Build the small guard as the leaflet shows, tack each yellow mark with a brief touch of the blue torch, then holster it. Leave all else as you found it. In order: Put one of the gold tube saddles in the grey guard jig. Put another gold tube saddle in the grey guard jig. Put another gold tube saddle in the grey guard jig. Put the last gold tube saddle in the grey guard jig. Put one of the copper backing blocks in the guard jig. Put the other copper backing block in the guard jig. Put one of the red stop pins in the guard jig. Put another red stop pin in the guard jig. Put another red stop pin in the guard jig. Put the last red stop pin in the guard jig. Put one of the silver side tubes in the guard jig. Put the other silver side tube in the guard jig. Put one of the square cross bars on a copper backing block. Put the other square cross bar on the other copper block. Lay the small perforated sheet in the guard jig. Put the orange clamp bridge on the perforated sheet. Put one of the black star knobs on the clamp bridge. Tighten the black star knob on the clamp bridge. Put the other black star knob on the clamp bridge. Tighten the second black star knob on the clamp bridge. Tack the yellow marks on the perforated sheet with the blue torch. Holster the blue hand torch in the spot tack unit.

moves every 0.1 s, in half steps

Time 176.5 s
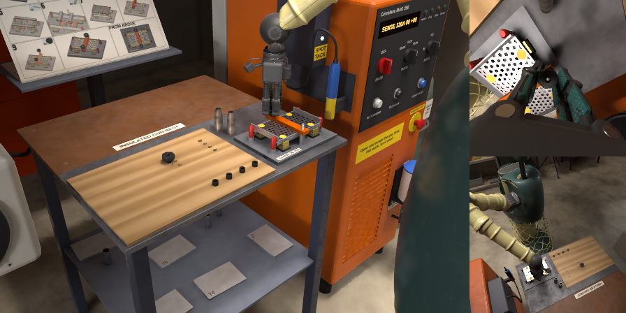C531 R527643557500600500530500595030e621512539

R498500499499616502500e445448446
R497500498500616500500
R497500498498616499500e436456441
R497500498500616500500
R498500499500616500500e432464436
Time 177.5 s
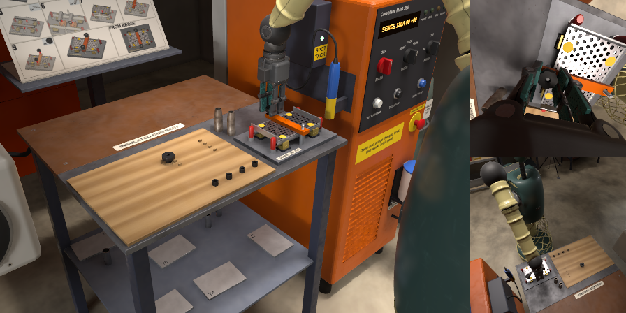C531 R527643557499600500556500417030e585493505

R499500497499616497500e425498436
R499500497499616497500
R499500497498614499500
R499500497498612499500e427514440
R499500497498576499500
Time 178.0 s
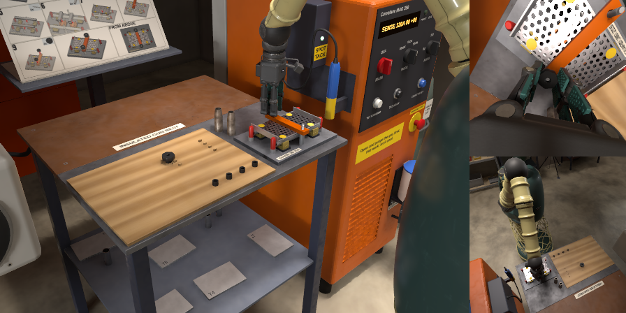C531 R526643557500600501454500411030e565494488

R499500497498528499500
hold
hold
R499500497498498499515
R499500497498488499500
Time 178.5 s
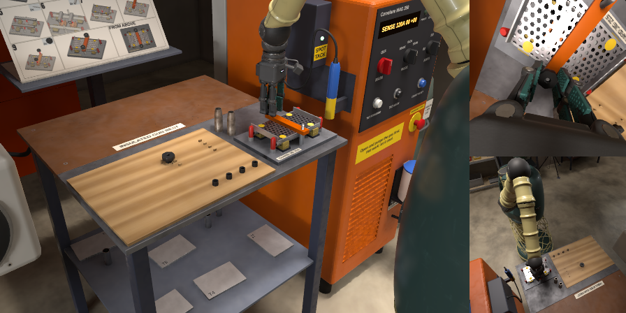C531 R526643557500600500449500414037e562495485

R499500497498448499500
R501500498500406500500e559488552
R502500501500388500500
R500498500500384500500e574494566
R498498499500384500500
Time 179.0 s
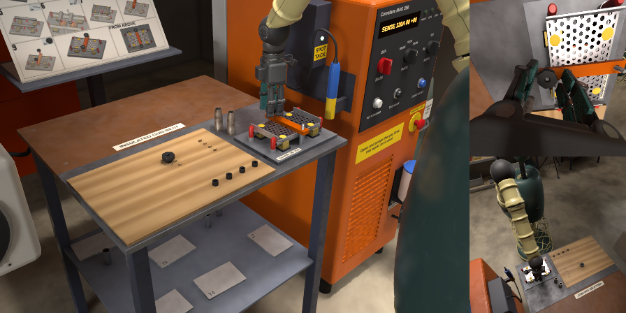C531 R526643557500600500539500408045e576493498

R500498500500384500500
R500500500500384500500e574510566
R498500499500386500500
R500500500500386500500e575522567
R500498500500386500500
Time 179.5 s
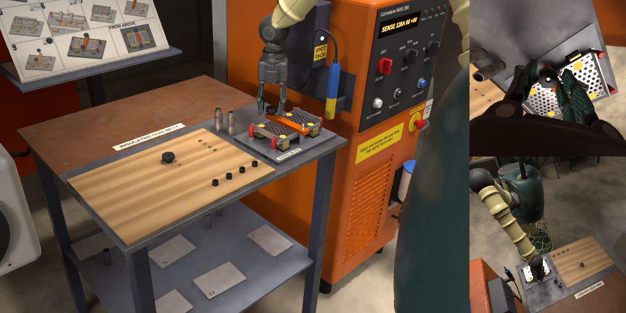C531 R526643557500600500600500495045e596496516

R500500500500384500500
R501500498500386500500e571538567
R499500497500386500500
R500500500500384500500e566550563
R500500500500384500500
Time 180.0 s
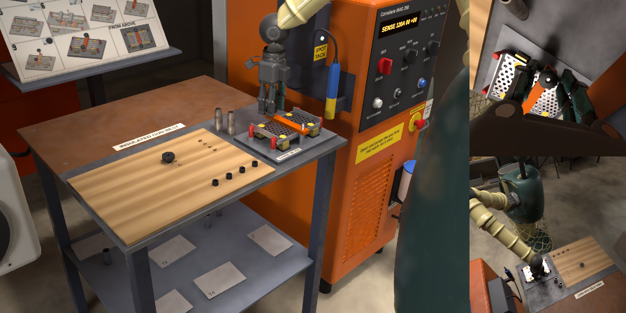C531 R526643557500600500547500588045e615507534

R500500500500386500500e557556555
R499500497500388500500
R499500497500390500500e543552543
R500500500502392501500
R500500500500394500500e533548534
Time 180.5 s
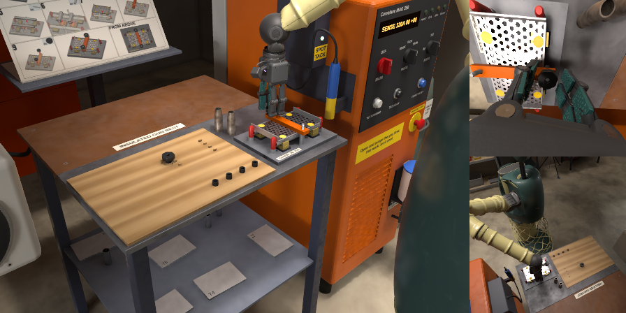C531 R526643557500600500445500584045e629522547

R501500498500394500500
R500500500500396500500e526546527
R499500497500396500500
R499500497502398501500e520538521
R499500497502412501460
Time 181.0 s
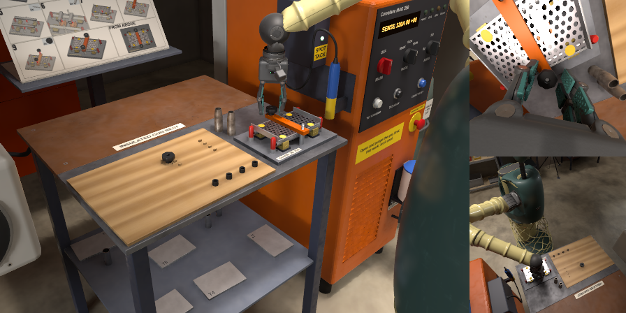C531 R526643557500600500400500500045e635534554

R500500500500452500460
R498498499500486500460
R498498499500498500490
R498498499500500500490
R498498499500502500490
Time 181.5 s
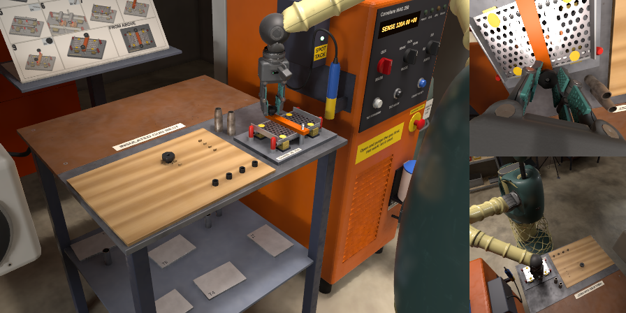C531 R526643557500600500401500486030e636536555

hold
hold
hold
R498498499500546500500e494490494
R498498499500592500500
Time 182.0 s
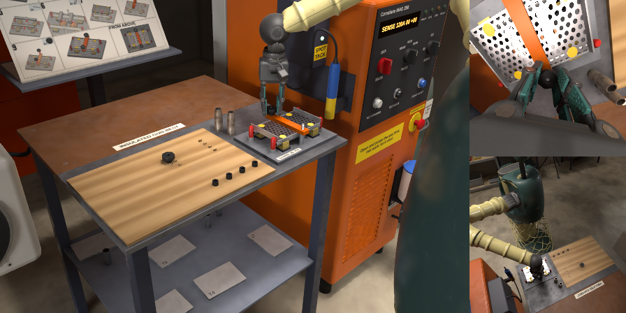C531 R526643557500600500401500510030e636535554

R498498499500606500500e482462481
R498498499500606500500
R498498499500606500500
R498498499500606500500e476458472
R498498499500608500500
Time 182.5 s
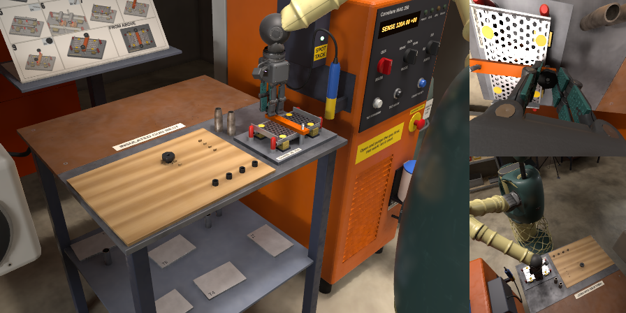C531 R527643557500600500457500590030e629523548

R499498497499608502500
R499500497500610500500e459448461
R499500497498614499500
R499500497498612499500
R499500497498596499500e455458456
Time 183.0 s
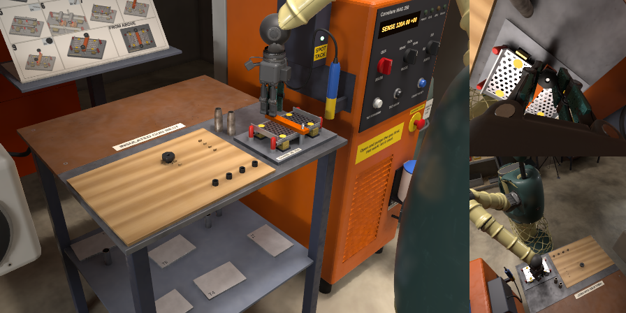C531 R527643557500600500557500582030e617509536

R499498497500576500500
R499498497500554500500
R499498497500542500500
R498498499500536500500e484490487
R499498497499536502500
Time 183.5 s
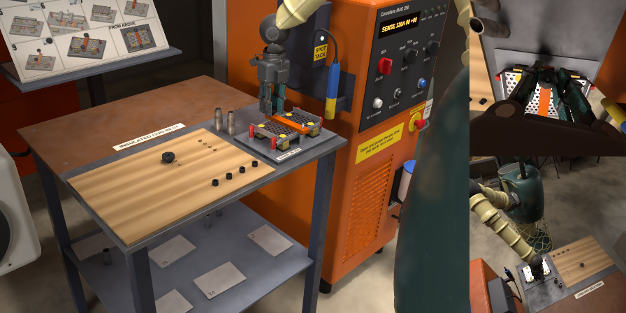C531 R527643557500600501588500547030e609503528

R499498497499536502500
R499498497499536502500
R498498496499536502500
R498498496499536502500
R498498496499536502500
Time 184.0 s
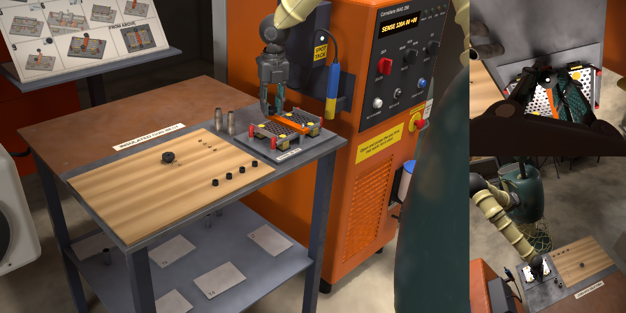C531 R527643557500600501599500514030e603499522

R499498497499536502500
R499498497499536502500e487494487
R499498497499538502500
R499498497499538502500
R498498496499536502500
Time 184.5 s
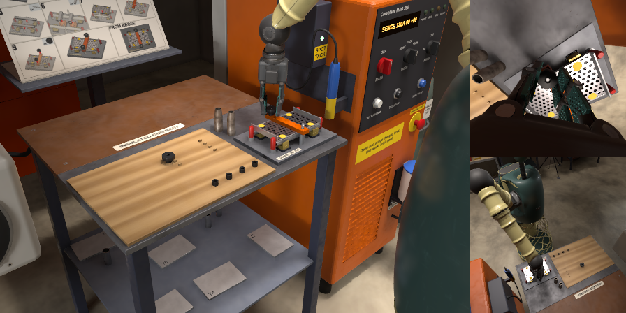C531 R527643557501600501598500480030e597496517

R498498496499536502500
R499498497499538502500
R499498497499538502500e484494484
R499498497499538502500
R499498497499538502500
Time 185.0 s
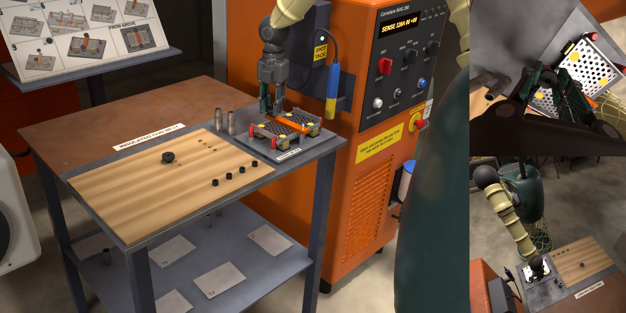C531 R527643557501600500586499448030e591495511

R498498496499538502500
R498498496501538503500e483496482
R499498497502536501500
R499498497502528501500
R498498496500518500500
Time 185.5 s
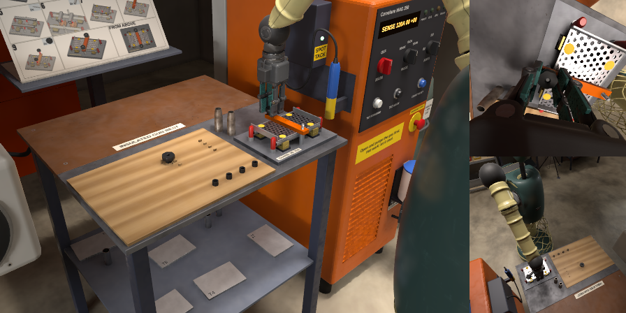C531 R527643557501600500568500427030e586494507

R499498497500516500500
R499498497502516501500
R499498497502516501500
R499498497500498500500
hold
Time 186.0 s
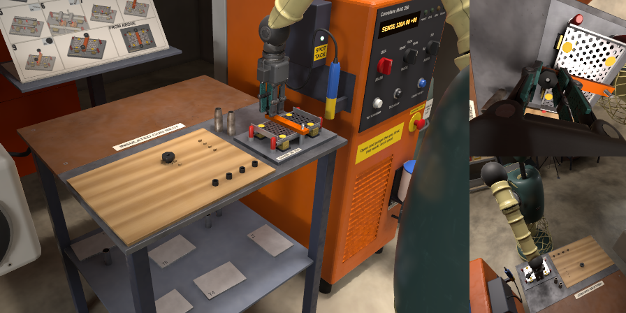C531 R527643557501600501564500423030e584493505

hold
hold
hold
R499498497500498500514
R499496497
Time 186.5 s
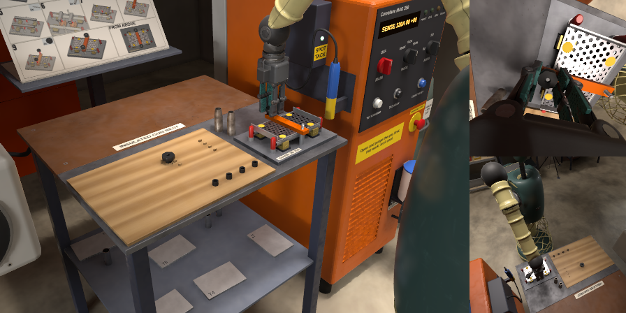C531 R526643557501600501564500423038e584493505

hold
R500498500
hold
hold
hold
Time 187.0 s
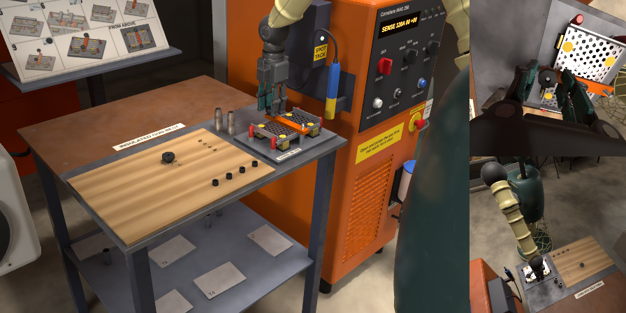C531 R526643557501600501565500424044e584493505

hold
hold
hold
R502500501
hold
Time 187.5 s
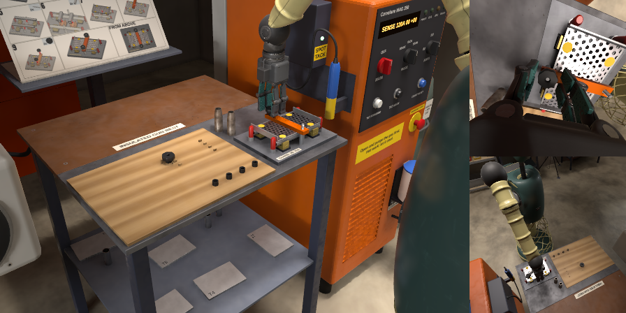C531 R527643557501600501565500424044e584493505

hold
hold
R499470497
R493444493500496500513
R463444473500482500500
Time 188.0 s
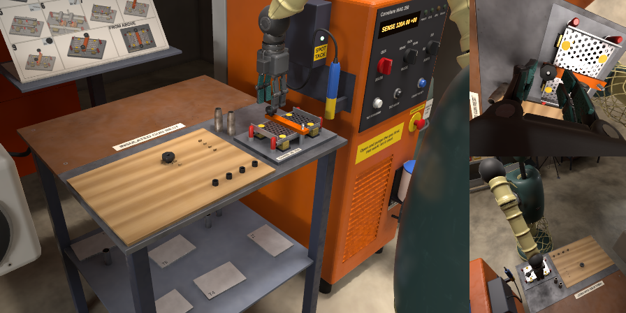C531 R525635556500600501567500426055e587490502

R428460452500468500500e494494484
R407478441500464500500
R404490438498464499500
R403498436498464499500
R402502435499464502500e456520494
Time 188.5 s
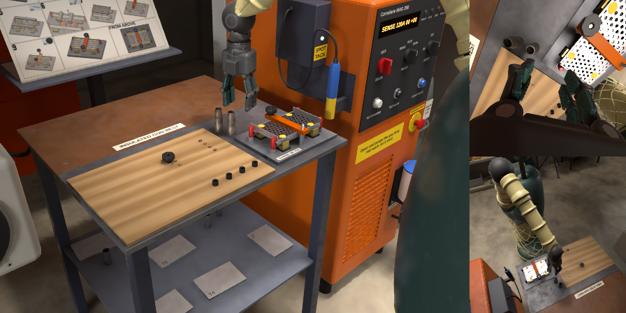C531 R500631539501600500588499453057e578491497

R403508436499466502500e455522499
R405512437499468502500e447526496
R405516437499466502500e444530494
R405520437499466502500e444536494
R407524438499466502500e441540494
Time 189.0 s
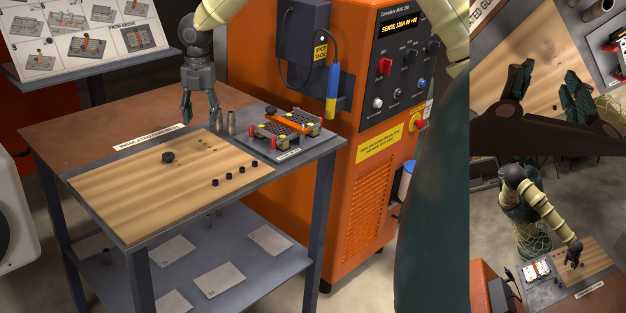C531 R473635522501600500599499484057e563499495

R408530439499466502500e437544497
R414540445499466502500e439548498
R426548453499470502500e444550501
R453546469501480503500
R477538484501488503500
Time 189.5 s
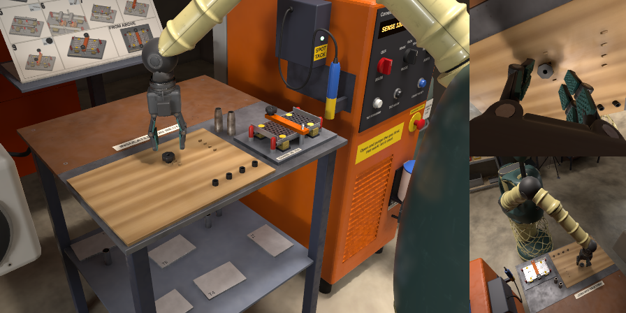C531 R455647510501600500600499510057e547512494

R493522493
R497508498499498502500
hold
hold
R502508501500492500500
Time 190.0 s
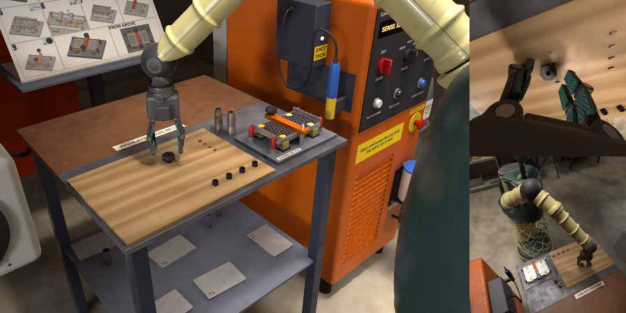C531 R454649509500600499599500513057e545514494

R502520501500486500500
R501524503500488500500
R500524500502492501487
R500518500
R500512500500498500500
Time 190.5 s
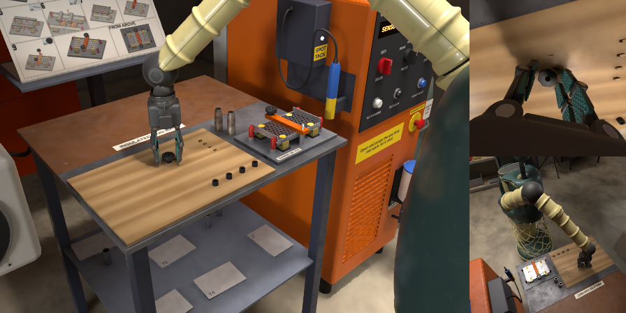C531 R454654509500600500598500521044e544517496

hold
hold
R501498498500500500460
R501498498500500500460
R500500500500500500467
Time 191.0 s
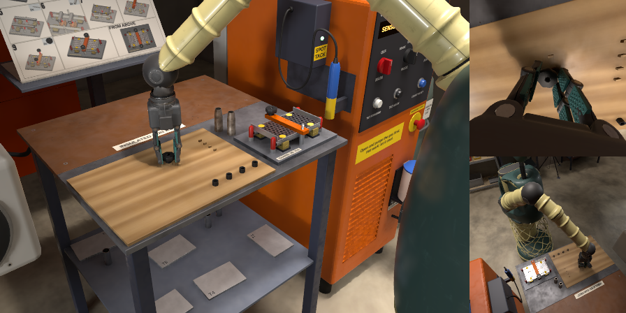C531 R454655509500600500598500521032e543517497

hold
hold
hold
R503476499
R509452501500492500500
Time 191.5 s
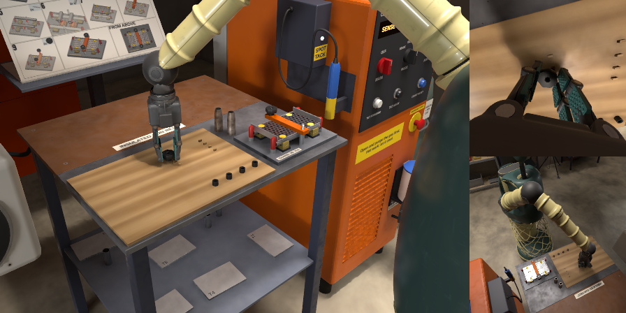C531 R454651510500600500597500522032e544516496

R532440507500470500500e551466524
R554442512500448500500e574464544
R568448517500438500500e584464554
R576458519500436500500e586470555
R579468519501436498500e588478556
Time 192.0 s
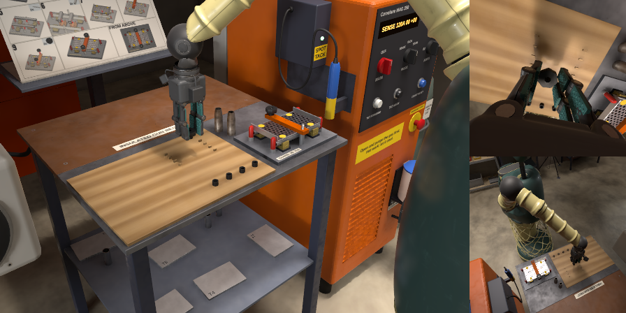C531 R471638514499600500573501568032e564506507

R583474519501436498500
R588478520499436497500
R588480520499436497500
R587484522501436498500e597502557
R587488522501438498500e600510559
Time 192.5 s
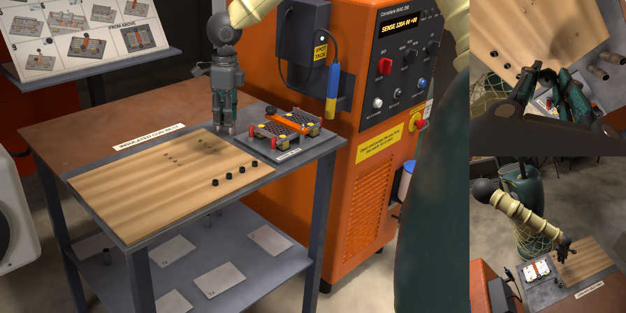C531 R495632520499600500520500598032e590504523

R589490521500438500500
R589492521498436499500
R588494520499436497500
R589496521501436498500
R589498521501436498500e605536544
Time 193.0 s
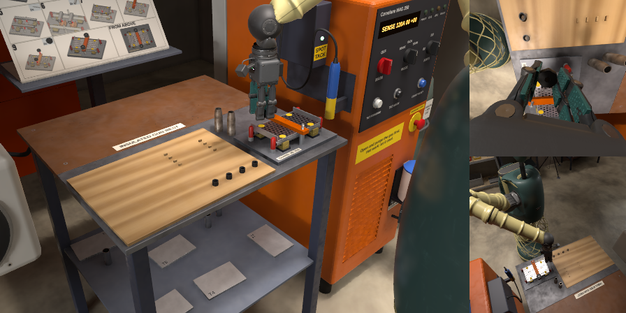C531 R520630526499600500460500592032e620509536

R587500522501436498500e605546544
R585504520501434498500e605550537
R583508519501434498500e603554533
R577510518501436498500e592556528
R567514515501442498500e579554522
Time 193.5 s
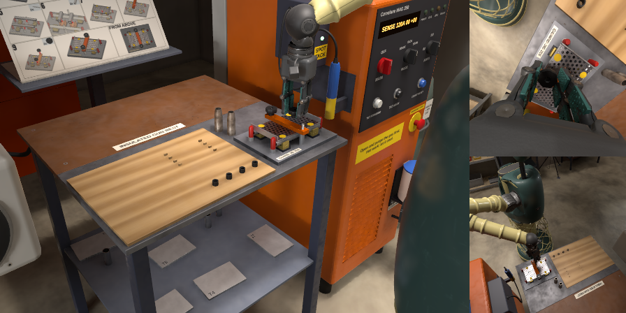C531 R542632531499600500414499551032e650524547

R545518511502456497500e552542516
R526516505502472497500
R511510502499486497500
hold
hold
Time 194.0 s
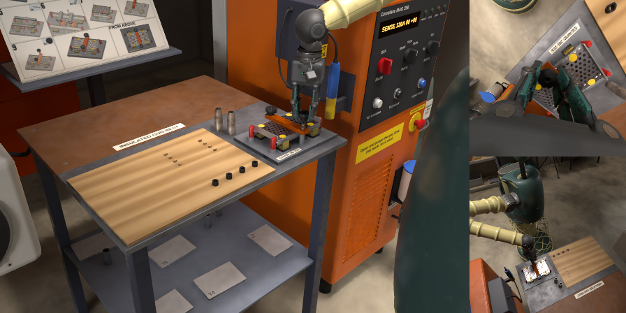C531 R548635533500600500406500534032e658531549

hold
R498508499
R497516498
R498518499
R498514499
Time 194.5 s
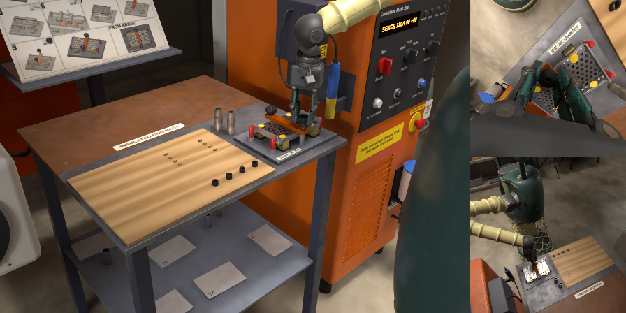C531 R547638533500600500406500534032e656531550

R501514498
R501516498
R498514499
R498510499
hold
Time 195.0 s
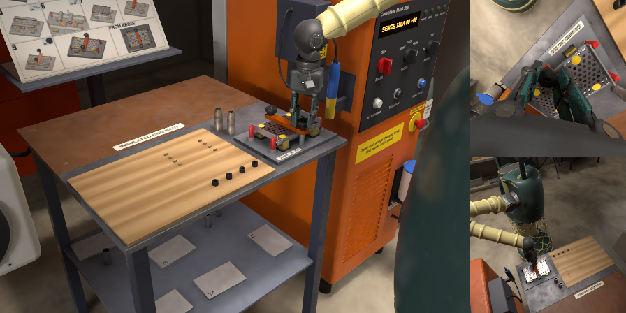C531 R547641533500600500406500534032e654532550

hold
R500506500500546500500e496490495
R500506500499592502500
R500506500500606500500e483460479
R500506500500606500500
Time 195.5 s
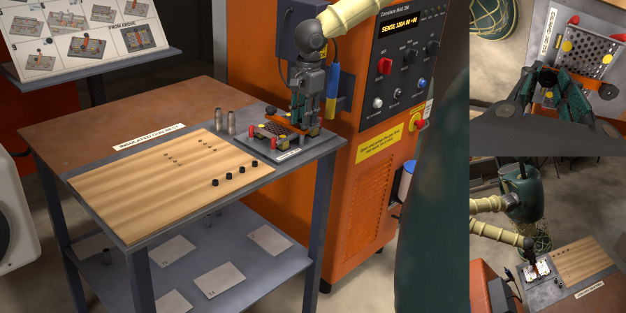C531 R547641533500600499445500584031e652526547

R500506500500606500500e473452472
R500506500500606500500
R500506500500608500500e464446464
R500506500500610500500
R500506500498612499500e451440455
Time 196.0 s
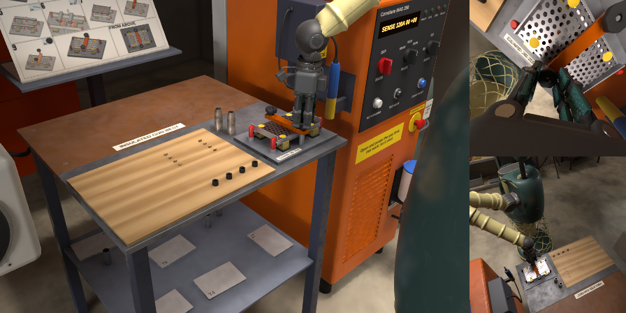C531 R547641533499600500544501590031e644511538

R500506500498616499500e444440451
R500506500498618499500
R500506500498618499500e432438436
R500506500498618499500
R501506498498618499500e424448430
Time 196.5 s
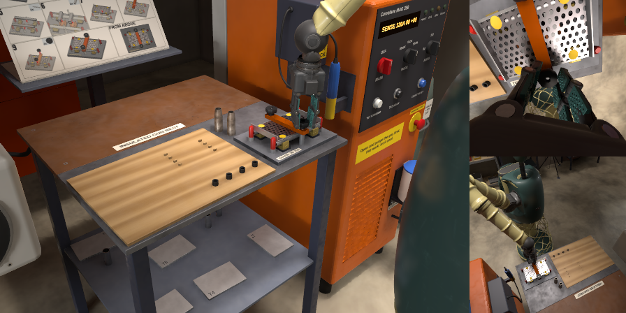C531 R547641533499600500600501500031e628494521

R501506498500618500500
R501506498500618500500e416458427
R501506498500618500500
R501506498500618500500e420474430
R501506498499618497500
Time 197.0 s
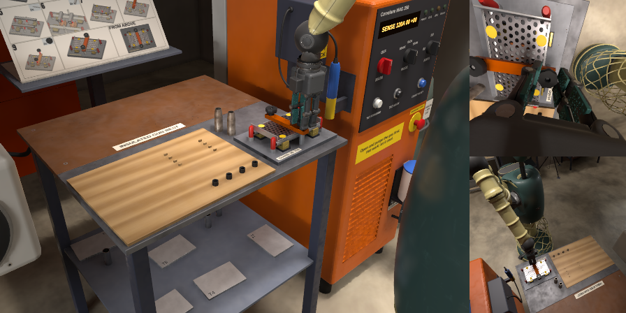C531 R547641533499600500543501410031e608484502

R501506498499616497500e419486434
R501506498499598497500
R501506498501554498500
hold
hold
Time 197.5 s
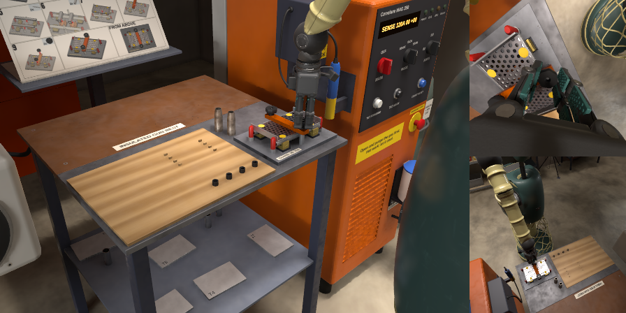C531 R547641533500600501488501401031e595481490

R500500500500500500500
hold
hold
hold
R500500500500500500514
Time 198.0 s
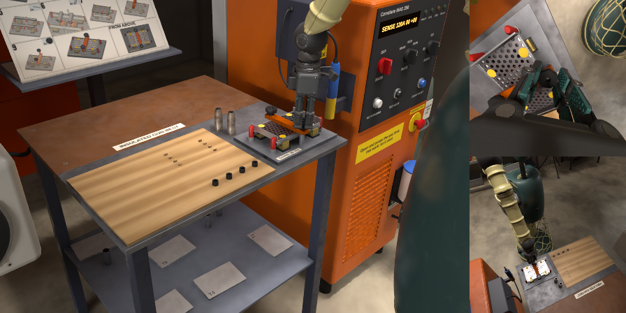C531 R547641533500600501488501401031e595481490

R500502500
R501506498500490500500
R499504497500450500500
R501500498501408498500e553508550
R502498501501390498500
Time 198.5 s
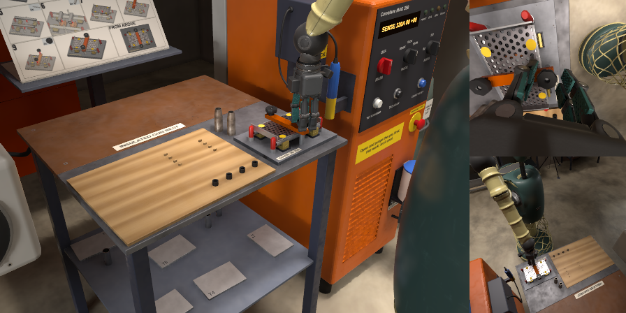C531 R548642532500600501536501407045e601482496

R499498502500386500500
R498498499500384500500e578528571
R498498499500384500500
R500500500500386500500e577540573
R500500500500386500500e575548574
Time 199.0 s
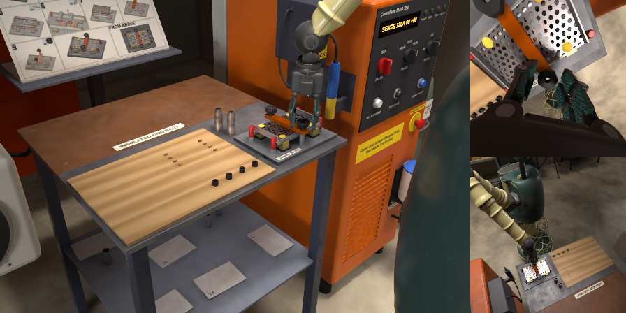C531 R547642533500600500600500492045e621490516

R498500499502386501500e574554573
R498500499502386501500e569560570
R501500498501386498500e564564567
R501500498501386498500
R498500499500388500500e551564553
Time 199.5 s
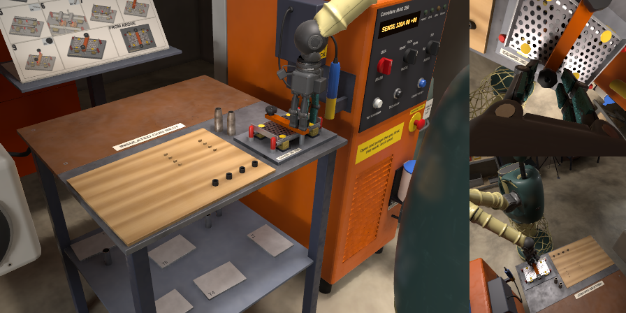C531 R547641533500600500552500586045e640507534

R498500499500390500500e546566550
R500502500502392501500
R501502498502394501500e533554537
R499500497501396498500e529554536
R500500500501396498500
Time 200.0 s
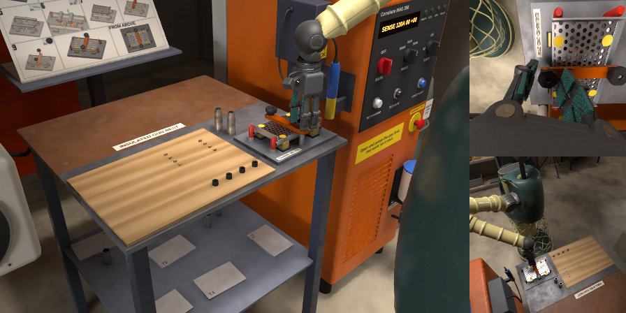C531 R547642533500600500444500583045e652525547

R500500500500394500500e521546526
R499498497500396500500e522546524
R501500498502396501500
R500500500502398501500e513536516
R498500499501400498500e509536518
